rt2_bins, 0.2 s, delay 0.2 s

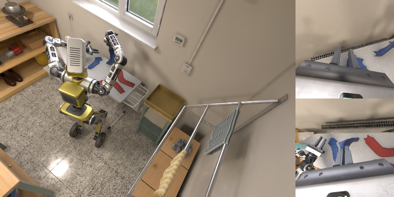R 521 -44 1152, 32 15 -94, -3 -99 -17, 4. L 597 156 958, 70 -56 -45, -66 -74 -10, 24. Base. Camera -681 -676 2195, 60 6 -80, 33 -93 18

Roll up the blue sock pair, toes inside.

0 131 137 133 150 136 73 241 128 128 128 128 128 128 200 128 128 128
